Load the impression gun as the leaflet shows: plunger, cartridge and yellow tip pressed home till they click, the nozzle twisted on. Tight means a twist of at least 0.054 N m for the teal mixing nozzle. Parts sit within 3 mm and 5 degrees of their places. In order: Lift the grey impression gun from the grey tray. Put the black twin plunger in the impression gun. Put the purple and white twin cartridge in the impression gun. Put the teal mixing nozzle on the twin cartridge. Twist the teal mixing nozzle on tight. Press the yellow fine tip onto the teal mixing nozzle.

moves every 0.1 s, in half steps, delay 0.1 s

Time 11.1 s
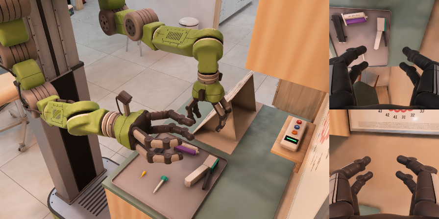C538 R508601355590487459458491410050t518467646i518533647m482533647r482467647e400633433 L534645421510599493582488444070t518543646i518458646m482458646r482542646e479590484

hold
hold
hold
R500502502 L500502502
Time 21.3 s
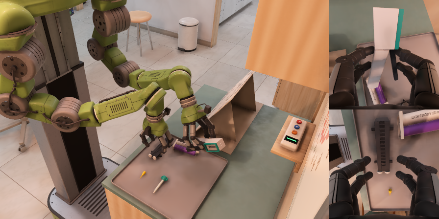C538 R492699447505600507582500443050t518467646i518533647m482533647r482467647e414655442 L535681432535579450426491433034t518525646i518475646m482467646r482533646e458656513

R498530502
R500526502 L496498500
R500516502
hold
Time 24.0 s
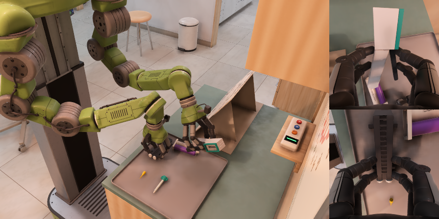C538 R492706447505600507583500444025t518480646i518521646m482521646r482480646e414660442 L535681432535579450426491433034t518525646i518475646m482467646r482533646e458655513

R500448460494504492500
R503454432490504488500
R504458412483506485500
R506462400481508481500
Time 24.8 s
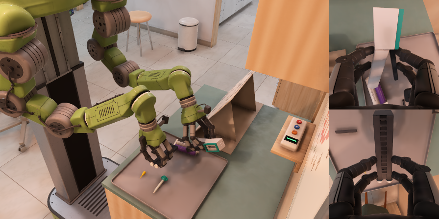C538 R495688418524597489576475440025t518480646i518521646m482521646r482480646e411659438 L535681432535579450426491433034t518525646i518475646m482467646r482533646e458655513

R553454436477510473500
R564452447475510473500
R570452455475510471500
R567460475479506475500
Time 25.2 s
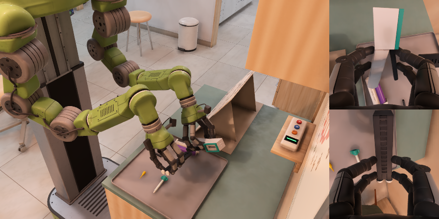C538 R507678403539588472565452441025t518480646i518521646m482521646r482480646e416660436 L535681432535579450426491433034t518525646i518475646m482467646r482533646e458655513

R556474502487504485500
R537488516494502492500
R517496513
hold
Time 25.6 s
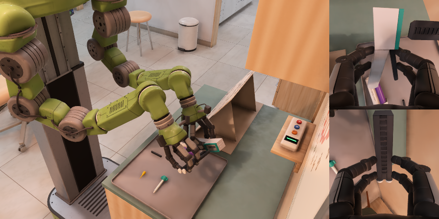C538 R519672400547580463557440444025t518480646i518521646m482521646r482480646e423660436 L535681432535579450426491433034t518525646i518475646m482467646r482533646e458655513

hold
hold
R506500508
R513500517500498500500
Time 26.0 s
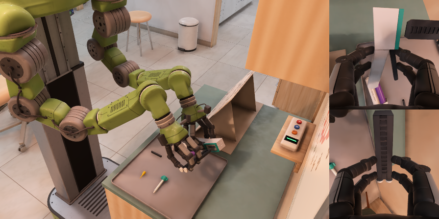C538 R519672401548579462557439444025t518480646i518521646m482521646r482480646e423660436 L535681432535579450426491433034t518525646i518475646m482467646r482533646e458655513

R515500521
R513500519
R515498515
R515498517
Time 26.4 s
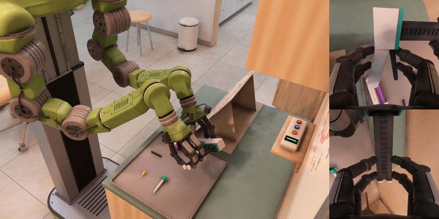C538 R522673405548579463557439445025t518480646i518521646m482521646r482480646e425660437 L535681432535579450426491433034t518525646i518475646m482467646r482533646e458655513

R517498521
R519498521
R513498513
hold
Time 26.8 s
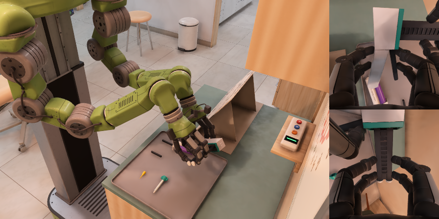C538 R526673408548579463557439445025t518480646i518521646m482521646r482480646e428658438 L535681432535579450426491433034t518525646i518475646m482467646r482533646e458655513

hold
hold
hold
Rt500522491i500468485m500469486r500531486
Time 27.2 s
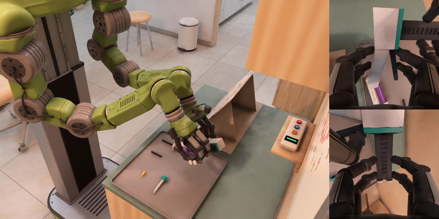C538 R527673409548579463557439445025t518480646i518521646m482521646r482480646e428658438 L535681432535579450426491433034t518525646i518475646m482467646r482533646e458655513

Rt500508498i500488497m500488497r500511497
Rt500499500i500501500m500500501r500500501
Rt500499500m500501500r500499500
Rt500499499i500501499m500501499r500499499
Rt500498499i500501499m500501499r500499499
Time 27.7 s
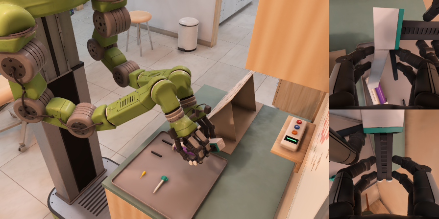C538 R527673409548579463557439445030t518477646i518523646m482523647r482477647e428658438 L535681432535579450426491433034t518525646i518475646m482467646r482533646e458655513

Rt500495500i500505500m500505500r500495500
Rt500493500i500506500m500507500r500493500
Rt500495501i500505501
Rm500503500r500497500
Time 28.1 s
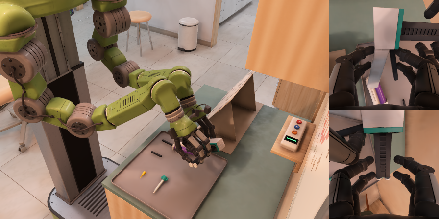C538 R527673409548579463557439445041t518471646i518528646m482528646r482472646e428658438 L535681432535579450426491433034t518525646i518475646m482467646r482533646e458655513

R496498502
R492490504
R486480509
R483472513
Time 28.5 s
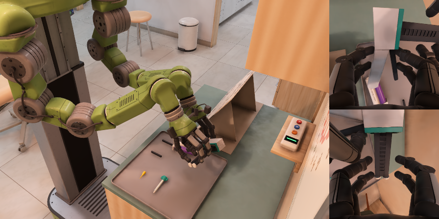C538 R526672410548579463557439445044t518470647i518530647m482530646r482470646e428658438 L535681432535579450426491433034t518525646i518475646m482467646r482533646e458655513

R483472513
R488482508
R494492504
hold
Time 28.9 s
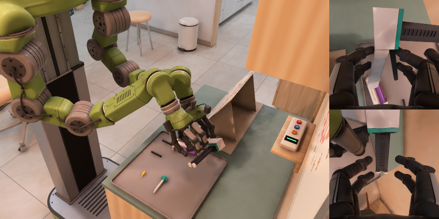C538 R524667412548579463557439445044t518470647i518530647m482530646r482470646e427657439 L535681432535579450426491433034t518525646i518475646m482467646r482533646e458655513

hold
R490504488508492492500t500503500i500497500m500498500r500502500
R481508479517482483500t500508500i500491500m500492500r500508500
R477508471521478479500t500512500i500488500m500489500r500511500
R477508471521476479500t500512500i500488500m500489500r500511500
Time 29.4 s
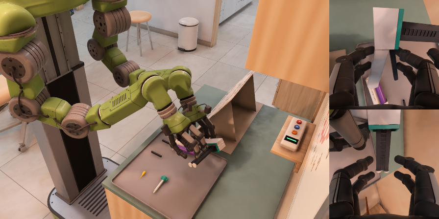C538 R522669410554578470557439445037t518474647i518527647m482528646r482473646e422659437 L535682432535579450426491433034t518525646i518475646m482467646r482533646e458655513

R479510473521476479500t500511500i500488500m500489500r500511500
R479510473521478479500t500505500i500494500m500494500r500506500
R479510473521478479500t500504500i500495500m500495500r500504500
R479510473519478479500t500503499i500496498m500497499r500503499
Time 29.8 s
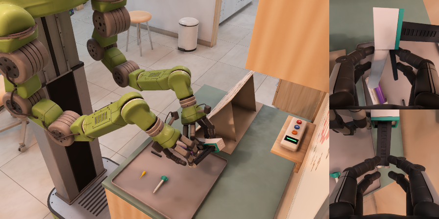C538 R518670404569572493557439445010t518487647i518513647m482515646r482485646e413664433 L535681432535579450426491433034t518525646i518475646m482467646r482533646e458655513

R479510473519478479500t500510496i500485494m500487495r500513495
R479512473521478479500t500501500i500499500m500499500r500501500
R481512473521476479500t500505498i500493497m500493497r500507497
R483512473521478479500t500497502i500505502m500504503r500496503
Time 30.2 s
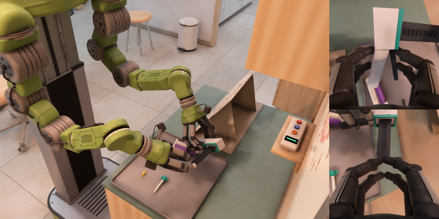C538 R514672399578560514557439445000t518492645i518506645m482507644r482493644e408667430 L535681432535579450426491433034t518525646i518475646m482467646r482533646e458655513

R487512477519480479500t500497501m500503502r500497502
R495516482517482483500
R514522495512488490500
R532526507
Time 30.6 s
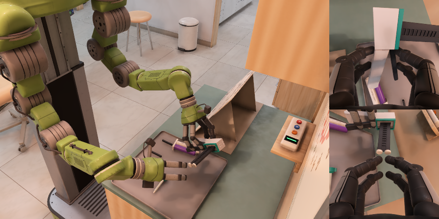C538 R512675395582546534557439445005t518490646i518510646m482510646r482490646e408668425 L535681432535579450426491433034t518525646i518475646m482467646r482533646e458655513

R537516518500498498500
R531504525
R523494525
R521490525
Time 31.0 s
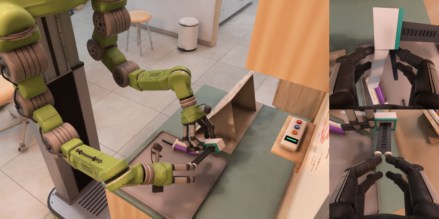C538 R519679397582543537557438446005t518489646i518511646m482511646r482489646e411668424 L535681432535579450426491433034t518525646i518475646m482467646r482533646e458655513

R529490529
R535492535
R540492538
R540494540
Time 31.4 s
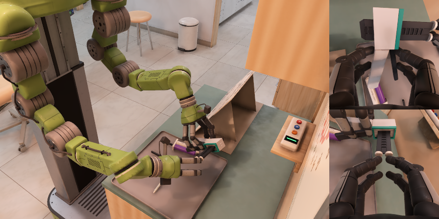C538 R525677403582543537557438446006t518489646i518511647m482511646r482489646e414668425 L535681432535579450426491433034t518525646i518475646m482467646r482533646e458655513

R540494540
R538494538
R529496531
R517498521
